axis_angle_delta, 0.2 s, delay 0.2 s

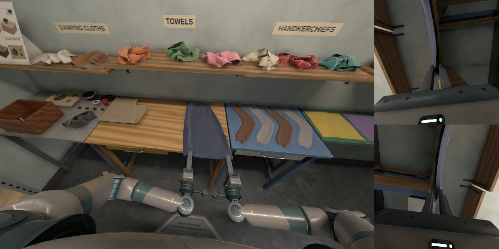R 486 -187 782, 100 0 -7, 7 0 100, 15. L 489 26 782, 100 0 -7, -7 0 -100, 16. Base. Camera 132 7 1434, 67 7 -74, 10 -100 0

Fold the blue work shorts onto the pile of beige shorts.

right position: 0.1 -0.1 0.3; rotation: -0.75 -0.64 -0.19 0.1; gripper: 1.5
left position: 0.0 0.0 0.3; rotation: 0.13 -0.99 0.07 0.3; gripper: 1.5
base: 0.0 0.0 0.0
